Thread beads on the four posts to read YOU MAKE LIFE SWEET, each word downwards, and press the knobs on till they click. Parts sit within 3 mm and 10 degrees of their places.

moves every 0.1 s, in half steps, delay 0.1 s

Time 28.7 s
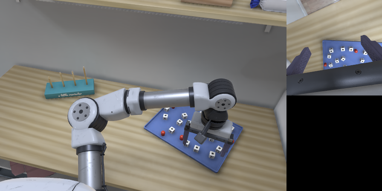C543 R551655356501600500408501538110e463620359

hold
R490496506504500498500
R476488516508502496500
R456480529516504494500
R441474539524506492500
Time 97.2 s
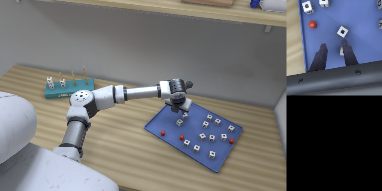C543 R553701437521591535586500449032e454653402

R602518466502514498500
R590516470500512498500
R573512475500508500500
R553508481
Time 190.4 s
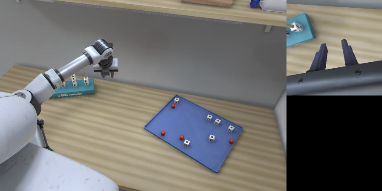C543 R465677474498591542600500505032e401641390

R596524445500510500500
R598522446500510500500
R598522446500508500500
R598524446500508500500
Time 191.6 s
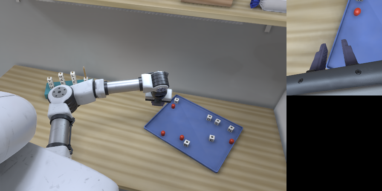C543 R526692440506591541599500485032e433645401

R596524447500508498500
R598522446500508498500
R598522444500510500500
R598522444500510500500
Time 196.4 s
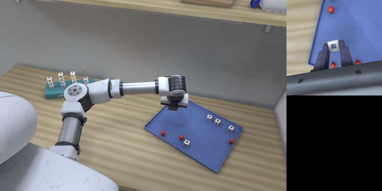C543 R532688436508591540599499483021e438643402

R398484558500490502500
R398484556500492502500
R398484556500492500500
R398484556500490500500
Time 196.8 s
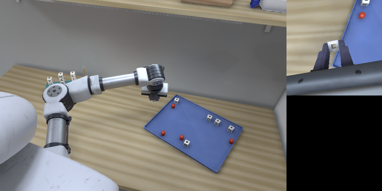C543 R511684448505591540599499489021e422642399

R398484558500490500500
R398484558500490500500e442504480
R398484556500490500500
R398484556500490500500
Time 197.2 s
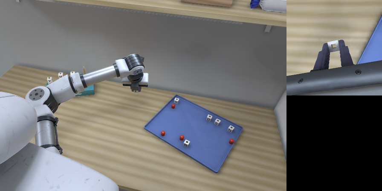C543 R490681460503591541600499496021e410643395

R400484556500490502500
R398484558500490502500
R398484558500492500500
R398484556500492500500
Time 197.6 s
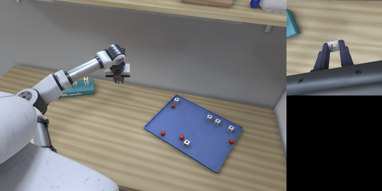C543 R469677473500591540600499503021e402642391

R398484556502490500500
R400482556502490500500
R398484556500490500500
R400484556500492502500
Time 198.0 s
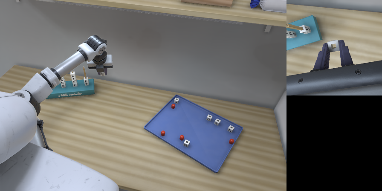C543 R448674484497591540600499510021e399641389

R406486553500492502500
R418486545502492500500
R433488538502494500500
R452492527
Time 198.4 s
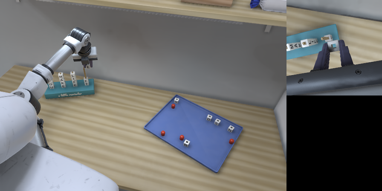C543 R430671494495591541599499515021e400639389

R469496518
R483498509
hold
hold
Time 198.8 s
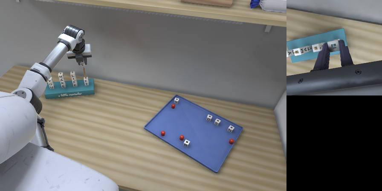C543 R426671497494591541599499515021e401639389

hold
R502516500
R502532500
R500534500
R500524500
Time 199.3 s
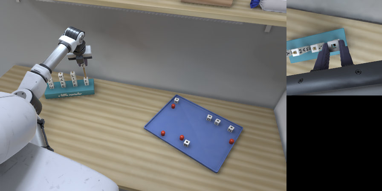C543 R426675497494591541599499515021e400641389

R500512500
hold
hold
hold
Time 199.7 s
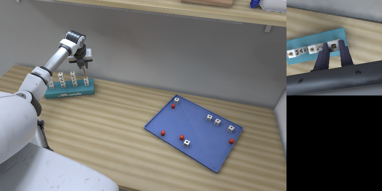C543 R426677497494591541599499515021e399642389

R500518500
R500538500
R500558500
R502564500
R500556500
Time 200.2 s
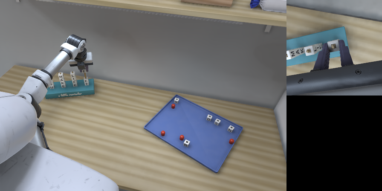C543 R426685497494591541599499515021e398647389

R500540500500500500511
R500520500e501516504
hold
hold
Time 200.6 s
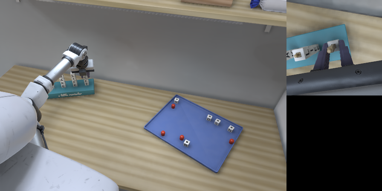C543 R426693497494591541599499515021e397651389

hold
hold
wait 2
R500478500
R500452500
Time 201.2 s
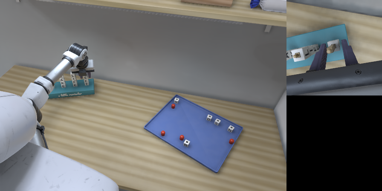C543 R426692497494591541599499515032e398650389

R500428500
R502422498498500500494
R510428498
R524446496
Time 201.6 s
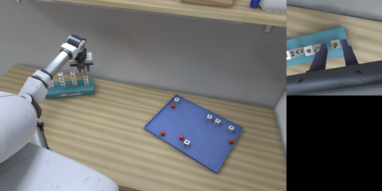C543 R426678496494591540599499515032e400642390

R551474489500504500500
R580496484500510500500
R600516479500514500500
R608526477500514500500
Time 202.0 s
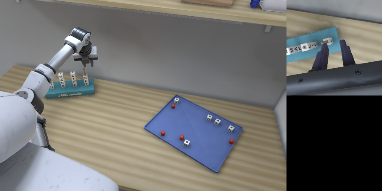C543 R439673494496591541599499511026e403641391

R608532477500516500500
R610532477500516500500
R608532477500516500500
R610532477500516500500
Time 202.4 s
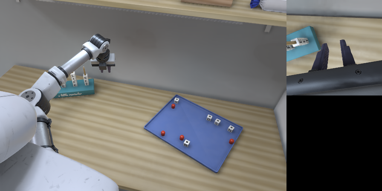C543 R461680489500591541600500500026e409643394

R607532475500518500500
R607532475500516498500e544522519
R608530477500516498500e550522520
R610532477500516500500
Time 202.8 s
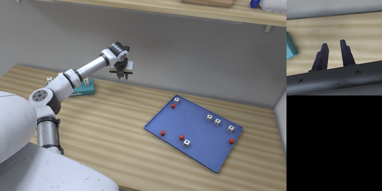C543 R484686484506591541599499488026e418647398

R610532477500516500500
R608532477500516500500
R608530477500516500500
R607532475502518500500
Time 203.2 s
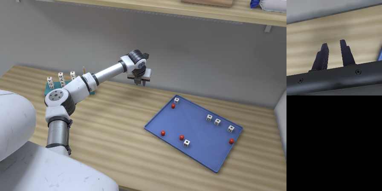C543 R506693479510591539597500477026e431650401

R608532477502518500500
R608530477500516500500
R606530478500516498500
R599530477500514498500
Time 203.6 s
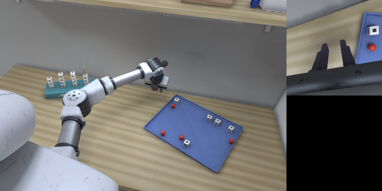C543 R529699474515591538594500465026e447653403

R584526481500512500500
R570518484500510500500
R551514489
R533510492502504500500
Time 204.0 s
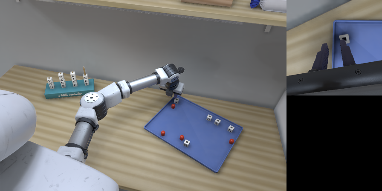C543 R546704470518591537590499457026e459654401

R516504497
hold
R500500500
hold
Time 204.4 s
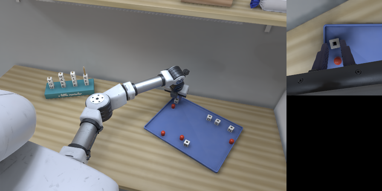C543 R549705469518591537590500456026e461655401

R500502500
R500510500
R500518500
R500526500
R500528502
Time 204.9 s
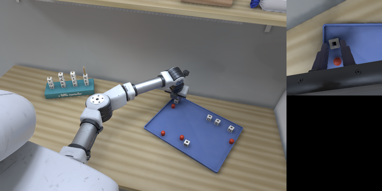C543 R549708469518591537590500456026e461656401

R500524500
R500516500
hold
hold
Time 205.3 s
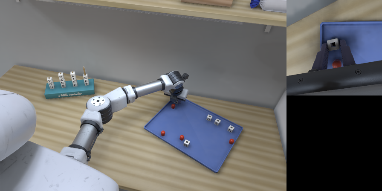C543 R549712470518591537590500456026e461658401

R500500500500500500474
hold
hold
hold
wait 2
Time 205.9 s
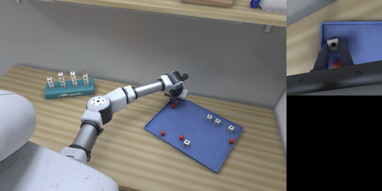C543 R549712470518591537590500456022e461658401

hold
hold
R500476500
R500452500
R498432500
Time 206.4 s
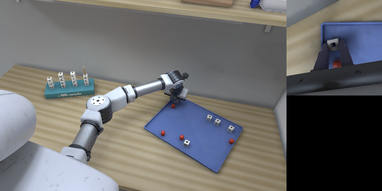C543 R549708470518591537590500456021e461656401

R494426501
R469432507498498500500
R441440512500494500500
R412456519500488500500
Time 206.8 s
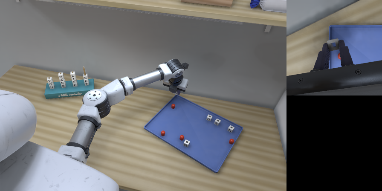C543 R543694471518591537591500458021e456649402

R398468522500486500500
R389476525498484500500
R386478524498484500500
R386480524500482500500
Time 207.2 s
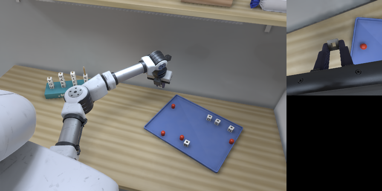C543 R521688476514591539595499468021e439646402

R388482523500482500500
R388480523500484500500
R386480524500484500500
R386478524500482500500
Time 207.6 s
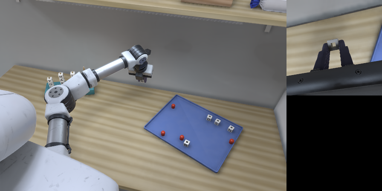C543 R497684481509591541598499480021e423644399

R388478523500482500500e442498482
R389480525500484500500
R387482526500484500500
R386478524500482502500
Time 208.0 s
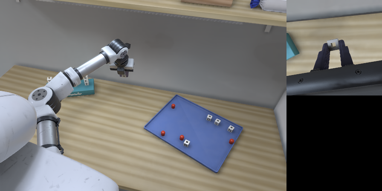C543 R474679486504591541600499492021e412643396

R386478522500482502500
R388480523500484500500
R389480525500484500500
R390480523500484500500
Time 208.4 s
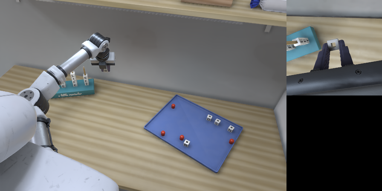C543 R450675491499591541600499504021e404641392

R394480522500484500500
R408484520500486500500
R428488517500488502500
R447490511
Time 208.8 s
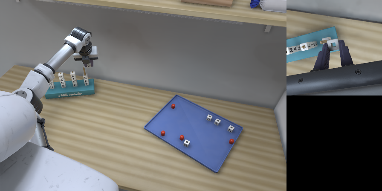C543 R431671495495591541599499514021e401639390

R465492506
R482496503500498500500
hold
R500500502500500500500
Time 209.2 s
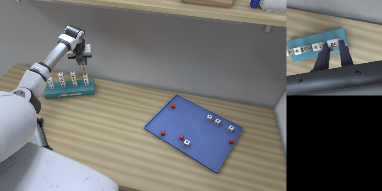C543 R426671496494591541599500516021e400638389

R500500500
R500502500
R502518500
R502532500
R502534500
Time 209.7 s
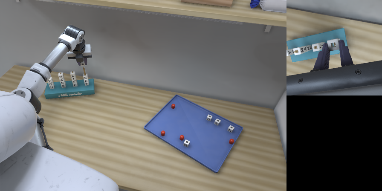C543 R426674496494591541599500516021e400640389

R500524498
hold
R500504500
hold
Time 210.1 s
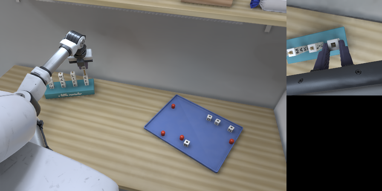C543 R426677496494591541599500516021e399642389

hold
R500512500
R500524500
R500538500
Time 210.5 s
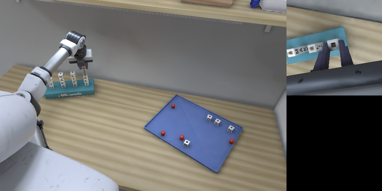C543 R426679496494591541599500516021e398643389

R500542500
R500536500
R500524500500500500511
R500514500
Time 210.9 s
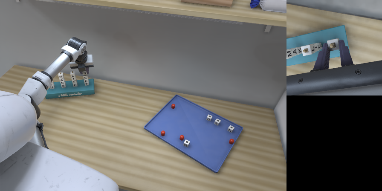C543 R426686496494591541599500516021e397646389

hold
hold
hold
hold
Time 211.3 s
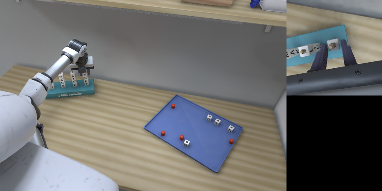C543 R426687496494591541599500516032e397647389

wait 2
R500476500
R500452500
R502434500
R506434497
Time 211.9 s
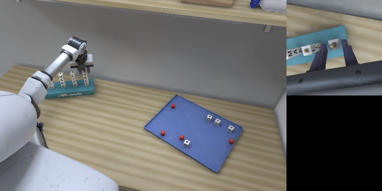C543 R426681496494591541599500516032e398643389

R525448490500502500500
R548466484500504500500
R576490473500508500500e505498503
R597504465500514500500e505510505
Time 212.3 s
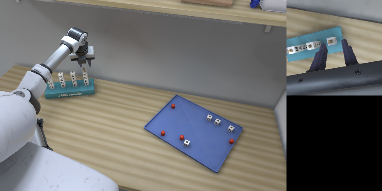C543 R433671493495591541599500514032e400639389

R605518462500516500500
R607522461500516500500
R607524461500516498500
R607522461500518498500
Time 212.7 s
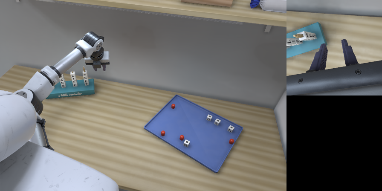C543 R458675484500591542600500501032e402641391

R605524462498518500500
R605524462498516500500
R605524462500516500500
R605524462500516500500
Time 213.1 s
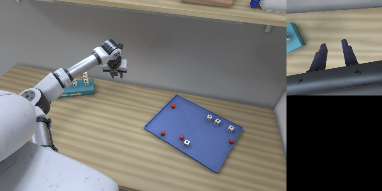C543 R477680477504591541600500491032e409643394

R605522460500516500500
R607522461500516498500
R605522462500516498500
R605524462500518500500
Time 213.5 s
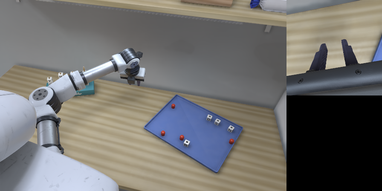C543 R499684469509591540598499479032e419645398

R607522461500518500500
R607522461500516500500
R605524462500516500500
R605524460500516500500
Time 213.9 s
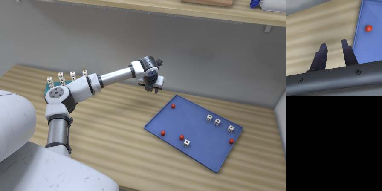C543 R521689460514591539595500467032e433646401

R605522462500516500500
R605522462500518500500e578518505
R605524462500518498500
R605524460500516498500
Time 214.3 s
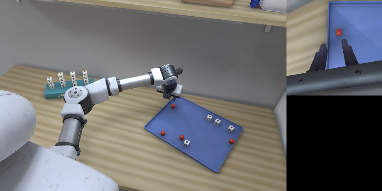C543 R543694452518591537590500456032e449649402

R605522460500516500500
R607522461500516500500
R607522461500516500500
R605522462502516500500
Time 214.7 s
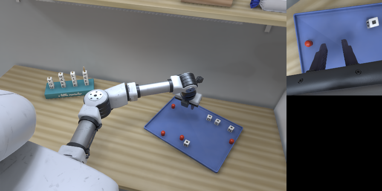C543 R565699444522591534584499446032e467651400

R601522462502516498500
R595522463500516498500
R584518469500514500500
R569514474500510500500
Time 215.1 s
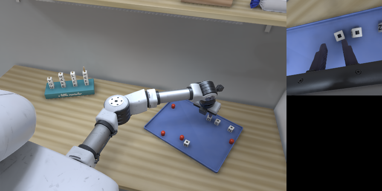C543 R585703436526591531578499437032e485653394

R550508481
R532506488
R515502495502502500500
hold
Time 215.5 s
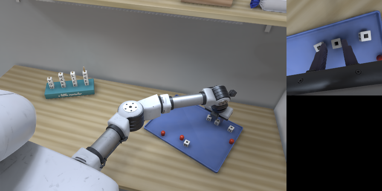C543 R595705433527591530575499434032e492654389

hold
hold
R500500500
R500506500
